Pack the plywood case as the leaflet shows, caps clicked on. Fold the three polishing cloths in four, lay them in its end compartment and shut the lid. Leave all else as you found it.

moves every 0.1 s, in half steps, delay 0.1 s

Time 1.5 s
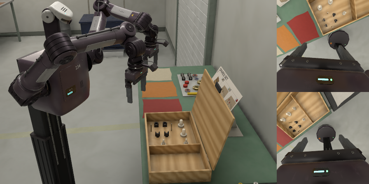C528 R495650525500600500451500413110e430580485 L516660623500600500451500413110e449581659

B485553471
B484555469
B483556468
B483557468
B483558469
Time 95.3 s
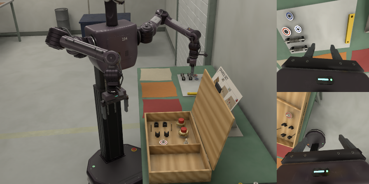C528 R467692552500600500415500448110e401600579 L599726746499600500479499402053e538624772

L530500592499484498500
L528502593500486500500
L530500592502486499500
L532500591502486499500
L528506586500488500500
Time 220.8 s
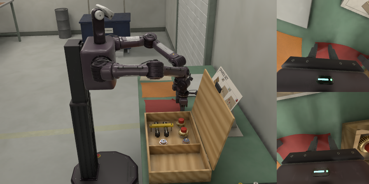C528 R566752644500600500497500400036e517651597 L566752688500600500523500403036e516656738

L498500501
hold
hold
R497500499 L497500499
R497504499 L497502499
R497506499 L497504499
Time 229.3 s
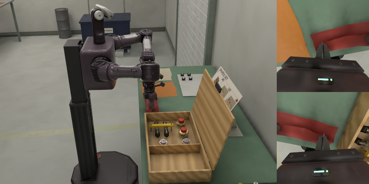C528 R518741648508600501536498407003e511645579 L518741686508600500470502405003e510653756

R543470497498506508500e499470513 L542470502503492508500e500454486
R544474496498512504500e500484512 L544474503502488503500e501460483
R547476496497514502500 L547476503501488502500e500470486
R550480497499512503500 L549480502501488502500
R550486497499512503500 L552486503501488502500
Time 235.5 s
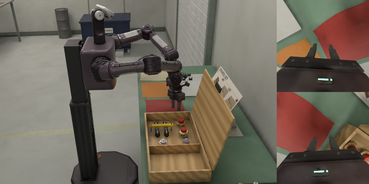C528 R554741642500600500563499422042e513640588 L555741691500600501446500416042e513642746

R482494497500468500500 L482494502500534500500
R483492499500468500500 L482492502500534500500
R482492497500470500500 L482492502500532500500
R480492498500470500500 L481492503500532500500
R482492497500468500500 L481492503500534500500e496486500
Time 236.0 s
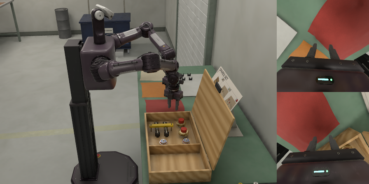C528 R550739641500600500583500445042e512636586 L550739692500600501422500438042e511639748

R482492497498468501500 L481492503500534500500e496484500
R479492497498468501500 L479492501500534500500e496486500
R480492498500468500500 L478492502500534500500
R480492498500468500500e494484499 L478490502500532500500
R477490498500470500500e494484499 L478490502500532500500
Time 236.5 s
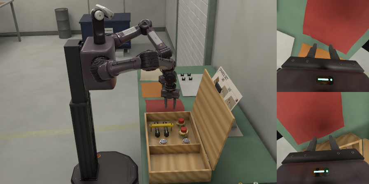C528 R545737640500600499596500473042e510633584 L545737693500600501406501467042e509635749

R477490498500474500500e493488497 L478492502500530500500
R479492497500476500500e494492494 L479492501501524502500
R482492497500480500500e495492496 L482492502501520502500
R485494498500486500500 L485494502500516500500
R487496499500490500500 L488496503500510500500
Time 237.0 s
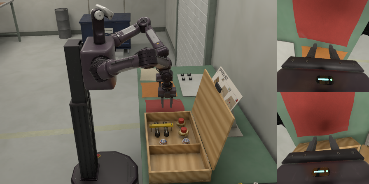C528 R540735640500600499600500498042e508629583 L540735693500600501400500493042e508631751

L491496501
R497498499
hold
hold
R497506499 L498508501500502500500
R498516497 L498518501
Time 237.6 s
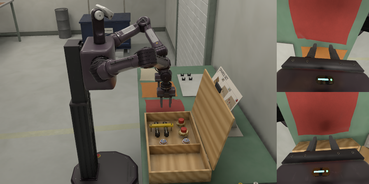C528 R538735639500600499600500502042e507628582 L538734693500600501400500497042e507631751

R497528495500502500500 L499528498500502500500
R496536493500504500500 L501536497500504500500
R498542494500506500500 L502542499499504498500
R498544494 L500546500499504498500
R498540497 L498542501
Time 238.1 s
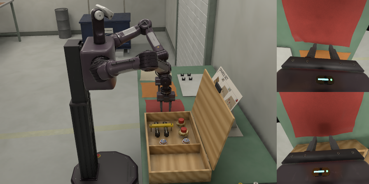C528 R538743638500600499600500499042e509634582 L539743693500600501400500500042e509636750

R497534499 L498534501
R497524499 L497524499
R497516499 L497516499
R497508499 L497508499e503502493
Le501496494
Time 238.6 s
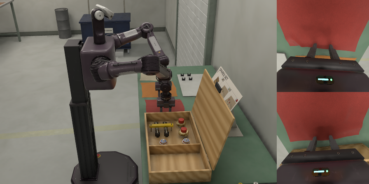C528 R538752638500600499600500499042e511639583 L539752693500600500400500501042e511641749

R498498501
hold
L498498501
hold
hold
L498498501
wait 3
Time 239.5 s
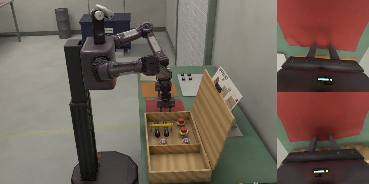C528 R538752638500600499600500499042e511639583 L539752693500600501400500501042e511640748

R497502499 L500502500
R497504499 L500504500
R497506499 L498504501
R498506501 L498504501
R498506501 L497504499
R497508499 L497504499
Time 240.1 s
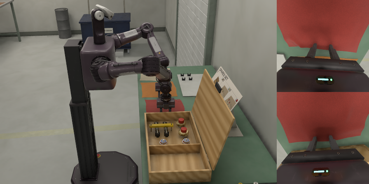C528 R538754638500600499600500499042e512640584 L539754693500600500400500501042e512641748

L498506501
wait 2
R497506499500500500497 L498504501500500500497
R497506499500500500508 L498504501500500500496
L498504501500500500508
hold
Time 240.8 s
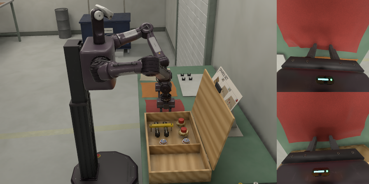C528 R538754638500600499600500499042e512640584 L539754693500600500400500502042e512641748

R497506499500500500508
L498504501500500500497
hold
hold
hold
R497506499500500500497 L496504500500500500508
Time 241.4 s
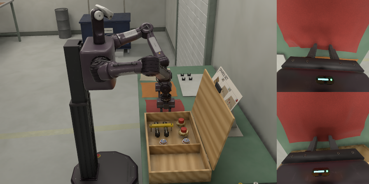C528 R538754638500600500600500499039e512640584 L539754693500600500400500502036e512641748

L496504500500500500497
R497506499500500500497
hold
R497506499500500500497
L498504501501498502497
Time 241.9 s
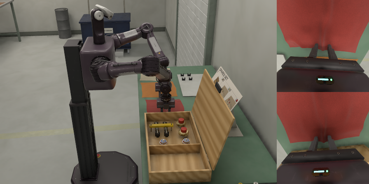C528 R538754638500600500600500499031e512640583 L539754693500600500400500502032e512641748

R499506498500500500497
L498506501500500500497
R497506499500500500497
L497504502500500500497
R497508499500500500497
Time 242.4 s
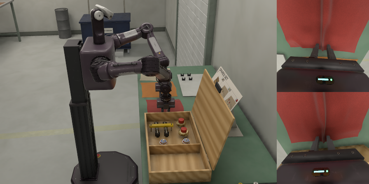C528 R538754638500600500600500499025e512640583 L539754693500600500400500501024e512642748

L497506502500500500497
R497506499500500500497
L498506501501500502497
R499506498498500501497
L497506502500500500497
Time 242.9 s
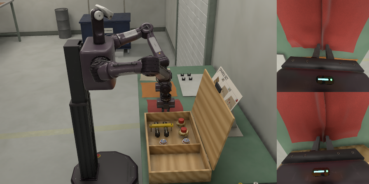C528 R538754638500600500600500499017e512640583 L539754693500600500400500501018e512642748

R496506498500502500497
L496506500500500500497
R496508498500500500497
L497504502500500500497
R497506499500500500497
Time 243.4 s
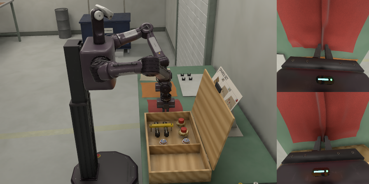C528 R538754638500600500600500499012e512640583 L539754693500600500400500501010e512642748

L498506501501500502497
R499506498500500500497
L496506500500500500497
hold
hold
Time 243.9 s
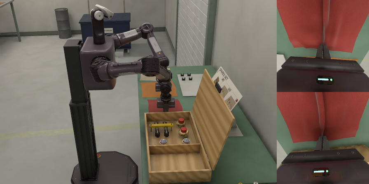C528 R538754638500600500600500499003e512640583 L539754693500600500400500501002e512642748

hold
R496504498498500501496 L496504500
R496506498 L496504500501500502508
L496506500
R496506498500500500508
hold
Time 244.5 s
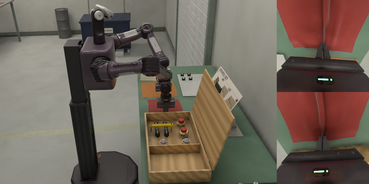C528 R538754638500600499600500499003e512640584 L539754693500600500400500501002e512642748

L496504500
hold
L496506500
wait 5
L496504500
hold
hold
R496498498 L494496502
R494488499 L491488501
R494474502500498500500 L490474499500498500500
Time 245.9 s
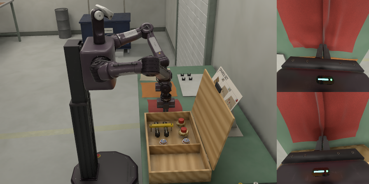C528 R538753638500600499600500499003e512640583 L539753693500600501400500501003e512641748

R491464501 L488462500
R488454500500496500500 L482454502500496500500
R487448501 L479450501
R484448501500498500500 L478448502500496500500
R479450501500498500500e486470492 L478450502e484470512
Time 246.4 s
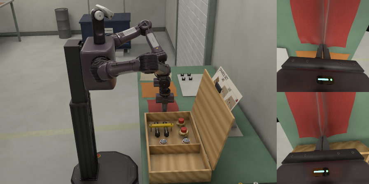C528 R536743638500600500600500501003e509635580 L535743694500600500400500499003e509636752

R475450502e484468494 L475450502e484470512
R472452501 L469452500e484474515
R472456501 L469456500e484478512
R472460501 L471460499
R477466501 L475466502
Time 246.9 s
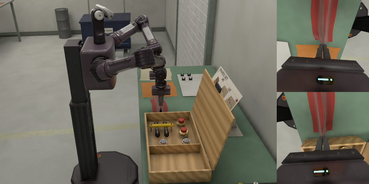C528 R530730638500600500600500502003e504627577 L528730694500600500400500498003e504628756

R481472500 L479472501
R484480501 L484480501
R488484500 L488484500
hold
R496498500 L497498499
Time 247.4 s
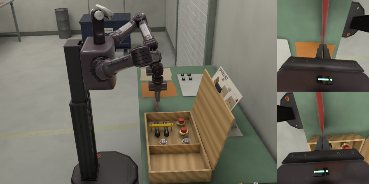C528 R525723638500600500600500502003e501624575 L523723694500600500400500498003e500625759

hold
hold
hold
hold
hold
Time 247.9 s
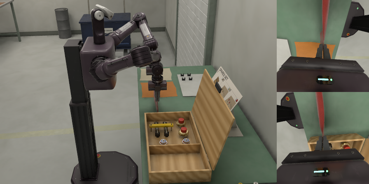C528 R525723638500600500600500502003e501624574 L523722694500600500400500498003e500625759

L497500499
hold
hold
L497498499
hold
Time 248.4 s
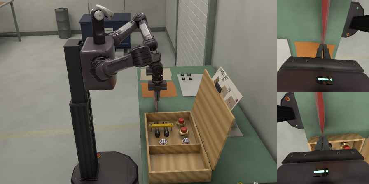C528 R525723638500600500600500502003e501624574 L523723694500600500400500498003e501625759

hold
hold
hold
hold
R504502500 L504502500
